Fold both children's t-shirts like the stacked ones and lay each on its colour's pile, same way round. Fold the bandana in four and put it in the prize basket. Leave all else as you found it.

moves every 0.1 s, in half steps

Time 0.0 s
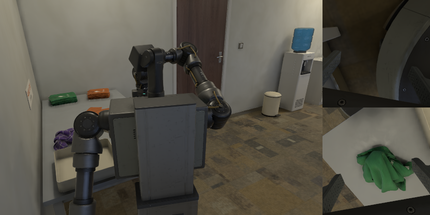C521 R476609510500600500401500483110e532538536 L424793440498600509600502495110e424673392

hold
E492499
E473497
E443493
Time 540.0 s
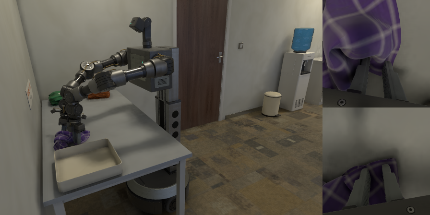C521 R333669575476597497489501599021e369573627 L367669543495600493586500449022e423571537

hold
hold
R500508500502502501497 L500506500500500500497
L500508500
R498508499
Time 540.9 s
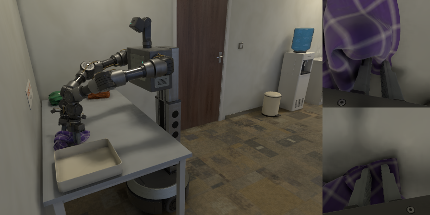C521 R333668575476597497490500600018e370573627 L367669543495600493586500449016e423572538

R500510500
R500508500
hold
R499508502503500499497 L500508500501500498497
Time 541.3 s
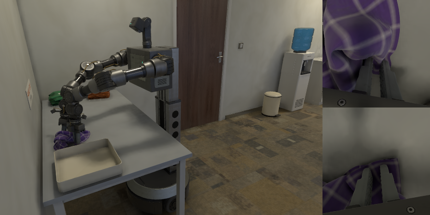C521 R333668574476597497490501600015e369573627 L367669543495600492586501448013e423571537

R500510500 L500508500501500498496
hold
L500508500498500499503
R499508502
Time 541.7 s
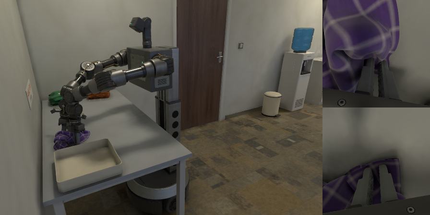C521 R333668574476597497490500600012e370573626 L367669544495600493586501448009e423571538

hold
R500508500500500500497 L498508499501500498497
R500510500
hold
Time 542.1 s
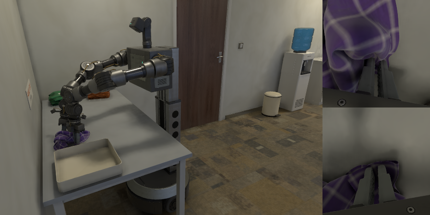C521 R333668574476597497490501600008e370573627 L366669543495600493586501448007e423572538

L499508502
R500508500501500498495 L499508502498500499495
hold
hold
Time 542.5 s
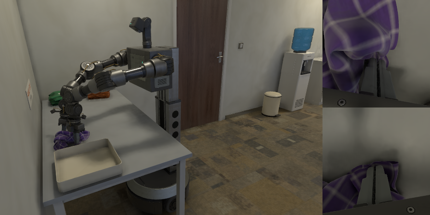C521 R333668574476597497490501599002e370573627 L366669544495600492586500449002e422572538

R499510502 L500510500
L500508500
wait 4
R500508500
hold
R499510502
hold
hold
hold
R499508502
L500510500
R500510500
L500508500
hold
hold
hold
R499508502
hold
hold
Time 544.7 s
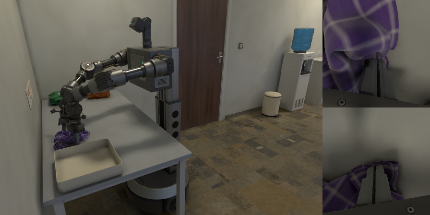C521 R333668574476597497490501599002e370573627 L366669544495600492586500448002e422572538

R499510502
hold
hold
hold
hold
R500508500
hold
R499510502
hold
hold
hold
L500510500
hold
R500508500 L500508500
hold
R499510502
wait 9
R500508500
L500510500
R499510502
L500508500
hold
hold
hold
hold
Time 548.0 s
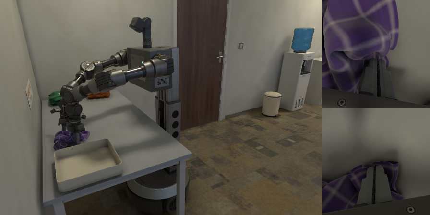C521 R333669574476597497490501599002e370573627 L366669544495600492586500449002e422572538

R500508500503500499521
R500506500 L500506500
R500504500504498498500 L500504500
R499498502502498497523 L500500500
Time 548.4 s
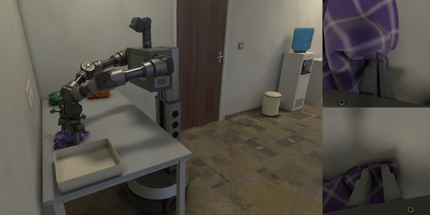C521 R333668574477597498490500599018e371573626 L366669544495600492586500448002e422571538

R498482506498500496500 L501484498502498501500
R498464511494504498500 L502468497505496503500
R497448512491504499500 L503454495506496506500
R500446514489506498513 L505448496506494506500
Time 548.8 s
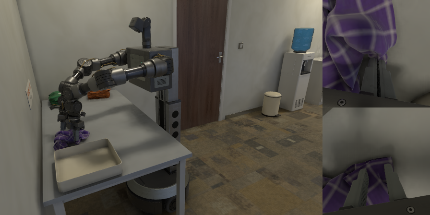C521 R332661576478597494491504600034e365567631 L367663543493600495587503450002e424568534

R501452524484512492500 L507438497507488507500
R505460534478518486500 L507428500512482508500
R505462541476520482500 L511422502515478510500
R509460541474522481500 L511420505515478510500
